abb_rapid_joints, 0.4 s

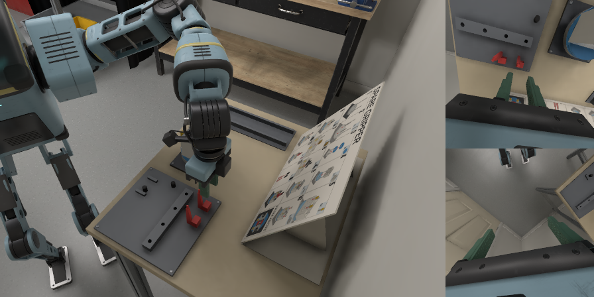R joints 159 18 -85 86 -54 107 -105, 428 -54 1186, 0 0 -100, 0 100 0, 110. L joints -9 125 30 91 -63 76 -129, 517 445 955, 0 0 -100, -54 84 0, 29. Torso joints 354. Base. Camera 904 254 1554, -59 34 -74, 47 88 3
T_ROB_R: MoveAbsJ [158.5,18.0,-85.4,85.7,-54.0,107.1,-105.2], vmax, fine, tool0;
T_ROB_R: g_MoveTo 110.0;
T_ROB_L: MoveAbsJ [-8.9,124.8,30.5,91.5,-63.4,75.8,-128.6], vmax, fine, tool0;
T_ROB_L: g_MoveTo 29.0;
Set_torso [354.3];
Set_base [0.0,0.0,0.0];

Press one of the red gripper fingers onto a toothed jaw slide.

T_ROB_L: MoveAbsJ [-11.1,124.5,29.8,92.6,-64.9,72.6,-128.1], vmax, fine, tool0;
T_ROB_L: g_MoveTo 28.8;
Set_base [-0.1,0.0,0.0];
